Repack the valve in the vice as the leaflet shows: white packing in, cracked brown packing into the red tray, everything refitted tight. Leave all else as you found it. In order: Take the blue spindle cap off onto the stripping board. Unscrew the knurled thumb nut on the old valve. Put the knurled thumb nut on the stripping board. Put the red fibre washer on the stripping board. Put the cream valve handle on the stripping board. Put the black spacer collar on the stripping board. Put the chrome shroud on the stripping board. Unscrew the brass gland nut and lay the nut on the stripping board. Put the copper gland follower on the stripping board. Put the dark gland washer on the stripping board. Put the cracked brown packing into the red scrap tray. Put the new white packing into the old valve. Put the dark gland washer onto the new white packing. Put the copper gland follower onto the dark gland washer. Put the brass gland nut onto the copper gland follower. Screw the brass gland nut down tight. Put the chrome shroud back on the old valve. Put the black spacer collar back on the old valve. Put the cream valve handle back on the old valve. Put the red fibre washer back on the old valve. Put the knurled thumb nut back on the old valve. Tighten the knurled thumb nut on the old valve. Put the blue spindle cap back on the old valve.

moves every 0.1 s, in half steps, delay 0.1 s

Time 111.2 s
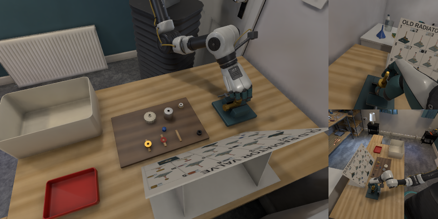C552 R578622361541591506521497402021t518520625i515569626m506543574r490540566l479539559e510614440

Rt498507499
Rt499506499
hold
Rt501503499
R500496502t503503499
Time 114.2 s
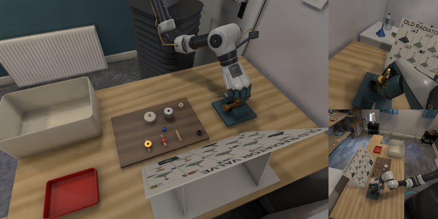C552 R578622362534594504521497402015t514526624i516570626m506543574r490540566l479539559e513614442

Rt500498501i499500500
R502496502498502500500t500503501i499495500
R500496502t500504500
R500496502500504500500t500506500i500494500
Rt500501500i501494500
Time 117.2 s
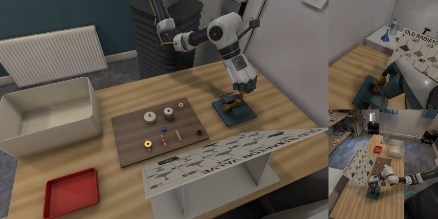C552 R578611362534594508532496405011t515528624i516564625m507545563r490543556l478542551e513610436

R500428502
R494430502500502500500
R474446497500508502500t505526491
R450466490500518502500
R427496483500530500500
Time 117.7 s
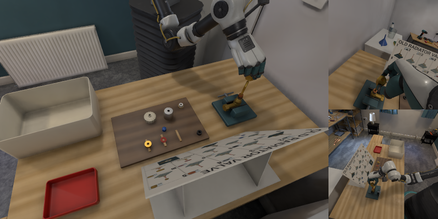C552 R576596362534594507530496405011t516528624i516564625m507545563r490543556l478542551e516604431

R415522481500536500500
R409534481500540500500
R411532481500540500500
R411530481500540500500
R413532479500540500500
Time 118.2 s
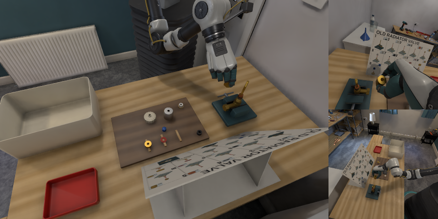C552 R556600356535594497501497400011t517528624i516563625m507545563r490543556l478542551e500609430

R411534479500542500500
R411532479500542502500
R411532481500540502500
R411532481500540500500
R411532479500540500500
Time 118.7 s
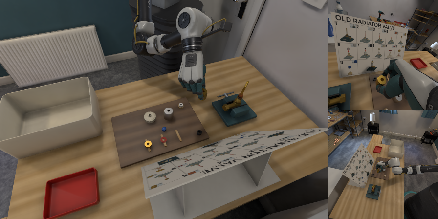C552 R534609350531594486467497406011t517528624i516563625m507545563r490543556l478542551e481610430

R413530479500540502500
R413532479500542502500
R411534479500542500500
R411532479500542500500t502526491
R413530479500540500500
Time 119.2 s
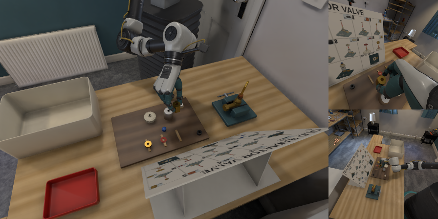C552 R512618344525594476437497423011t517528624i516563625m507545563r490543556l478542551e465606430

R415530479500540502500
R413530479500540502500
R413532479500542502500
R419534481498538500500
R435540484498530500500
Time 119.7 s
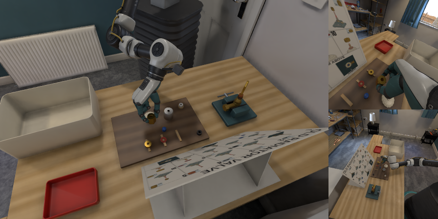C552 R490627338515594469414497449011t517528624i516563625m507545563r490543556l478542551e456601429

R454544490500520500500
R478538497
R494526500
R500510504
hold
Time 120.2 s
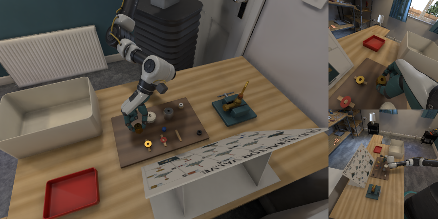C552 R480637335510594467407497462011t517528624i516563625m507545563r490543556l478542551e456602430

R500496502
hold
hold
R500502504
R502508504
R502512504
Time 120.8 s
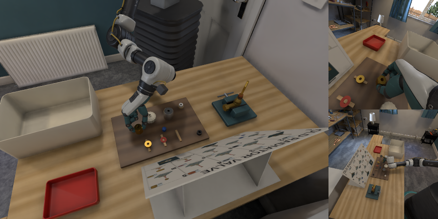C552 R480638335510594467407497462011t517528624i516563625m507545563r490543556l478542551e456603430

R502510502
R500506502
R500502502
R500500502
R500498502
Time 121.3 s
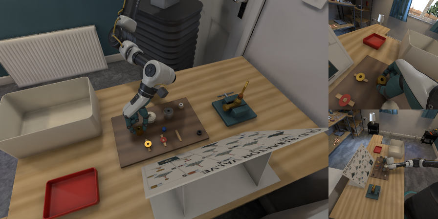C552 R480641335510594467407497462011t517528624i516563625m507545563r490543556l478541551e458604431

hold
hold
hold
Rt501526492i503478492
Rt500520494i502482494
Rt499507500i499499501m500500502r500500501
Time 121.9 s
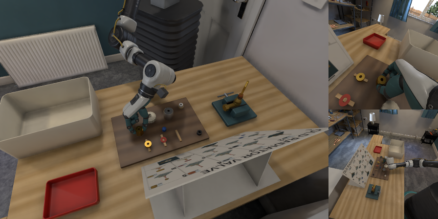C552 R480641335510594467407497462011t517528624i516564625m507545563r490543556l478541551e458604431

Rt499487502i498523502m500499506r500500503l500499501
Rt499469500i499532500m500499508r500499503l501499505
Rt500462498i500534497m500500504r500498504
Rt500473497i501521496m500500506r500498507l500499506
Rt500487497l500499504
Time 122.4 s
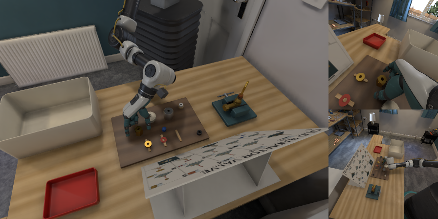C552 R480641335510594467407497462054t515501626i515596626m507544570r490542560l479540555e458604431

Ri500503499r500499504l500499503
hold
Rr500500501
hold
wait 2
R500480502t500515501i500490501
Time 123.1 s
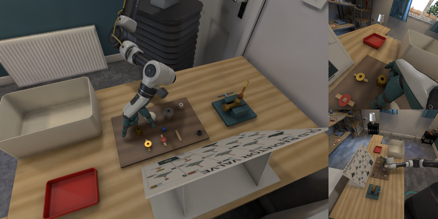C552 R480641335510594467407497462071t515488623i515605624m507544575r490540566l479539559e458604431

R502462502t500517499i500489501
R506438504t500515496i500487500
R518426507498496500500t500511490i500487489
R547432516498482500500t501511485i501486484
R575450523500468498500t501511487i501489485
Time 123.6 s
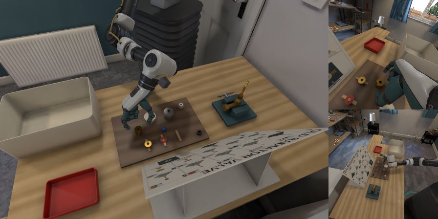C552 R482630336511594467408497461038t515510617i515584619m507544575r490540566l479539559e456601429

R593464529500460498500t501512492i501490492
R599468528500458498500t501509498i501490498
R599468528498458498500t501504500i501495500
R599468526498458496500i501495500
R597470527498458496500
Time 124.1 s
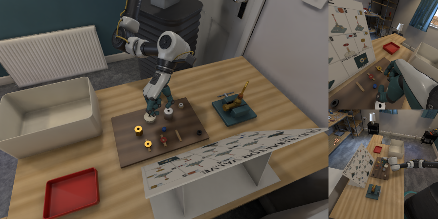C552 R505621342522593472426497432018t517524607i517570608m507544575r490540566l479539559e462605430

R599470526498458496500i500497500
R599470528498458498500t500503499
R597468529498460498500
R597470529500460496500t500503499i501496499m500500499r500500499
R597468529500460496500t500502500i500499500m499500500r499500500
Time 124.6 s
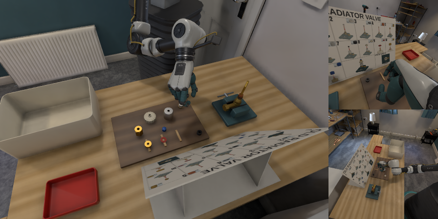C552 R530615349533592481454498411014t517526606i517567608m507544575r490540566l479539559e477611432

R597470529498458496500t500504499i501496498m500500499r500500499
R597468529498458496500t500501500i499502500m500500501r500500501
R597470529498458496500
R597468529498460498500
R599470528498458498500
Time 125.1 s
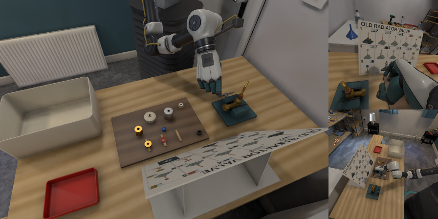C552 R554608355540591493488498401011t517528606i517566607m506543575r490540566l479539559e495613434

R599470528498460496500m500500499
R595482527500462496500
R585500525500466498500
R555538518500478498500
R524572509
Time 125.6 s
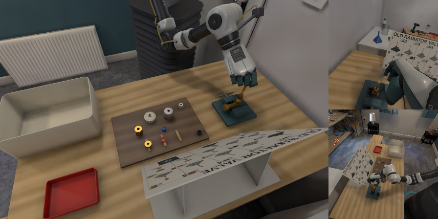C552 R577605361542591505520497402012t517528606i517566607m506544574r490540566l479539559e513609436

R502588504
R498574502
R498556502
R500536504
R500516504
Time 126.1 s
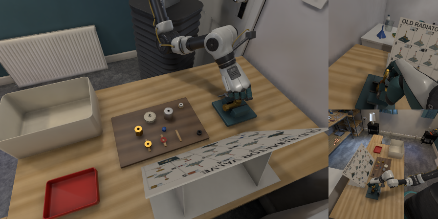C552 R579623362542590506521497402012t517528606i517566607m506543574r490540566l479539559e510615442

R500504504
hold
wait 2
R500498502t500505500i500495500
R500500502
hold
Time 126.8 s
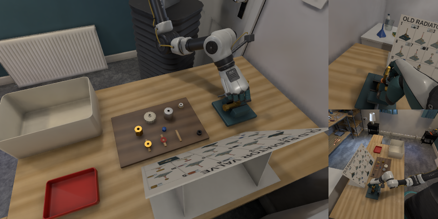C552 R579625362542590506521497402010t517529606i517566608m506543574r490540566l479539559e509615443

Rt500497500i501495500
R500498502
Ri501495500
Ri500495500
Ri499500500
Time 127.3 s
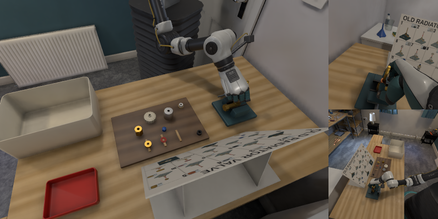C552 R579626362542590506521497402007t517529606i519558608m506543574r490540566l479539559e509616443

Rt500503499i500498498r500500499
Rt501506498i501495497m500500497r500500497l500500498
Rt501508497i502493496l501500497
Rm500500497r500500497
R500494502t500507497i501491496m500500497r500500497l501501497
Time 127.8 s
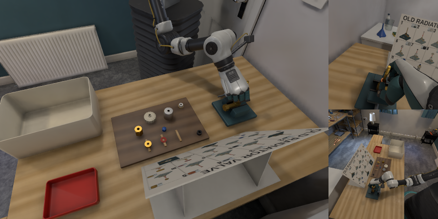C552 R579626362542590506521497402004t518532606i519557608m506544572r490540564l479539557e509616443

R500488500t500506497m500500497r500500497
R500476500m500500497r500500497l500500498
R500464502m500500497r500500497l500500498
R500448502498500500500
R500440502m500500497r500501497l500501498
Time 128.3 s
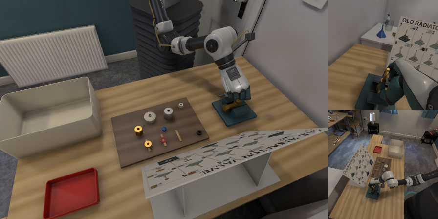C552 R579622362542590506521497402003t518532607i518558609m507544567r490540560l479540554e510615442

R500434502
R500432502
R500432502m500501498r500501499l500501499
R496436500
R484452497
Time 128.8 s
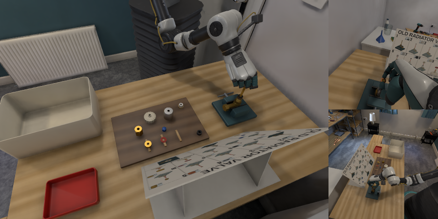C552 R579608362542590505521496402003t518532607i518558609m507544564r490541557l478541552e513610437

R466476491r499502499
R443514486
R429544481
R421564477
R421566477
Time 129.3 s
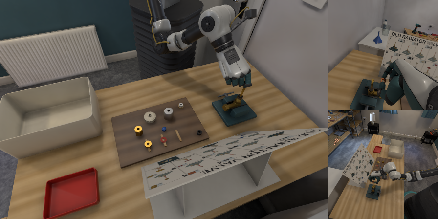C552 R569606359542591505521496402004t518532607i518558609m507545563r490543556l478542551e503610433

R421568477
R421566477
R419566477
R419566477
R423566479
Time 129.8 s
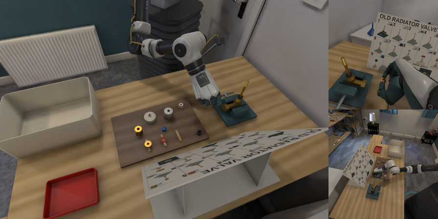C552 R550624352542591506521496402004t518532607i518558609m507545563r490543556l478542551e475610432

R431564480
R449558486
R468552491
R484542497
R494530500
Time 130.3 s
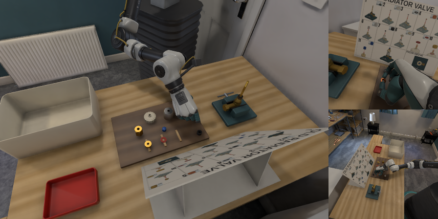C552 R535639348542590506521496402004t518532607i518558609m507545563r490543556l478542551e460607433

hold
R500502504
hold
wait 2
R500504502
R500512504
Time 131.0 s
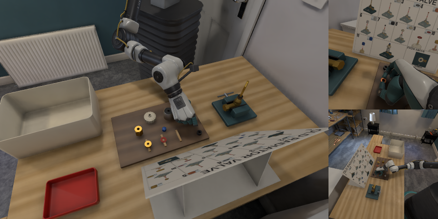C552 R534644348542590505521496402004t518532607i518558609m507545563r490543556l478542551e460608434

R500514504
R500510502
R500506502
R500502502
hold
